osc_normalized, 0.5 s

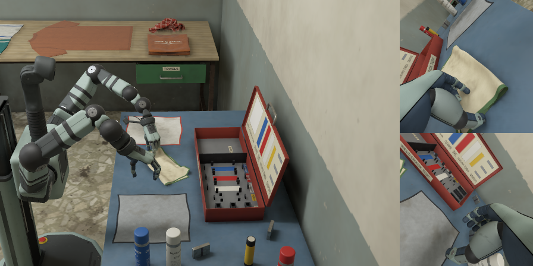R 470 -341 210, 0 1 -100, 100 0 0, 53, tips 12 7 104, 18 72 106, 3 73 105, -11 73 102. L 483 93 13, 2 -1 -100, -42 91 -2, 28, tips 12 -10 105, 12 -64 106, 5 -37 62, -8 -34 56. Base. Camera 528 -1606 1132, 8 85 -52, 100 -8 3

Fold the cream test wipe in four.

[0.000, 0.000, 0.000, 0.000, 0.000, 0.000, -0.31, 0.000, 0.000, 0.000, 0.000, 0.000, 0.000, 0.000, 0.000, 0.000, 0.000, 0.000, 0.000, 0.014, -0.036, 0.001, 0.000, 0.000, 0.000, 0.85, -0.001, -0.021, 0.001, 0.000, 0.049, 0.001, 0.000, 0.000, 0.000, 0.000, 0.000, 0.000, 0.000, 0.000, 0.000]
